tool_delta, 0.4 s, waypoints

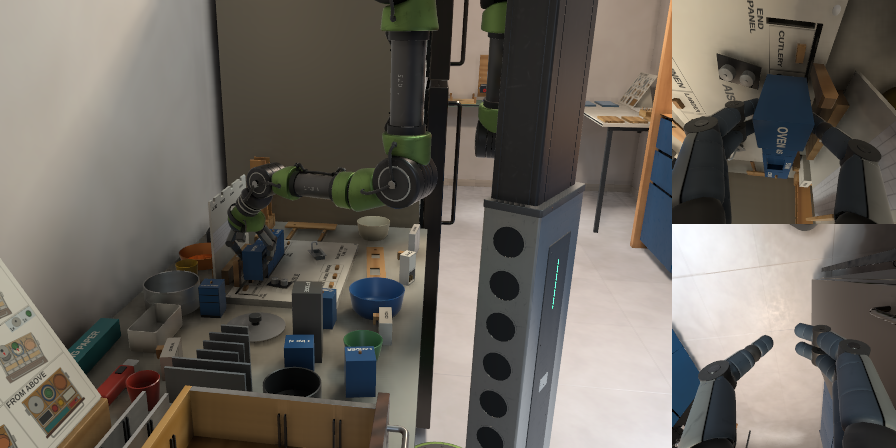R 578 490 1837, 0 100 0, -98 0 18, 23, tips 0 -21 146, 12 20 147, -12 20 147. L -207 550 1378, 8 95 29, -99 3 17, 44, tips 0 30 145, 12 -31 147, -12 -31 147. Base. Camera 640, 0 32 95, 100 0 0

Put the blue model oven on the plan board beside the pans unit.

R499500500501500500501t500500500i500500500m500500500 L501500504500500500485t500479494i500519495m500519495 B500500500
